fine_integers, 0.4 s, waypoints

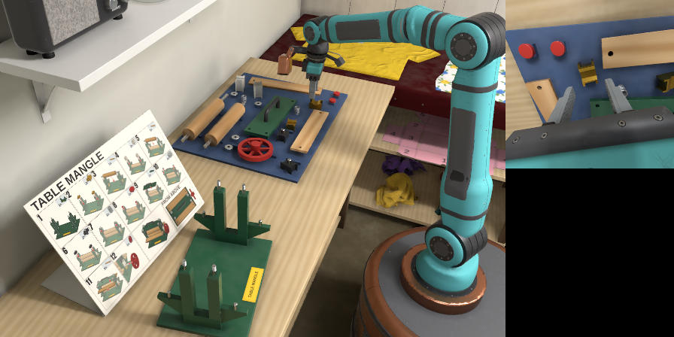R 602 -348 73, 0 0 -100, -8 100 0, 52. Base. Camera 299 1205 934, 25 -75 -61, -94 -33 1
60210,-34821,7256,-1210,31381,27,5162,0,0,0

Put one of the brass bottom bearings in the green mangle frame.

60199,-34767,3694,-1087,31404,77,5163,-6,-14,1
